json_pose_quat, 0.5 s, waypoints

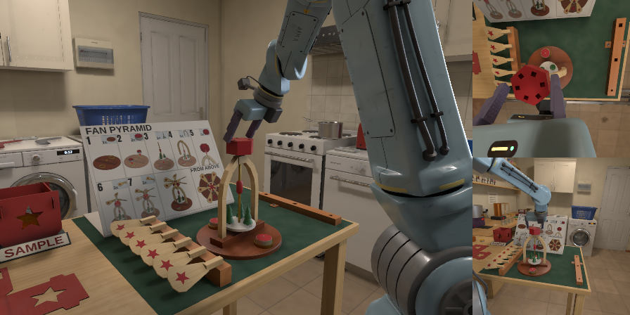R 506 -112 1121, 51 7 -86, 16 -99 1, 72. Camera -37 407 1208, 74 -65 -19, -66 -75 1
{"arm": {"position": [0.506, -0.112, 1.121], "rotation": [0.016, -0.961, -0.080, -0.264], "gripper": 0.072}}

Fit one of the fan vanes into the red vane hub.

{"arm": {"position": [0.531, -0.065, 1.137], "rotation": [-0.079, -0.873, -0.402, -0.266]}}
